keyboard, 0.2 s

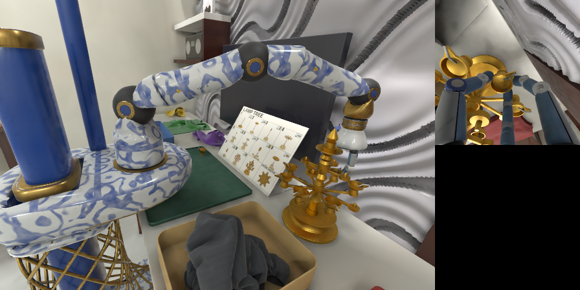R 410 310 550, 2 100 -1, 77 -3 -63, 29, tips 0 -36 147, 14 8 148, -13 9 148. Base. Camera 1255, 1 39 92, 100 -4 0

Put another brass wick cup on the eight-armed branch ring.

> x15 thumb 0 -12 2 index 10 7 4 middle -10 6 4
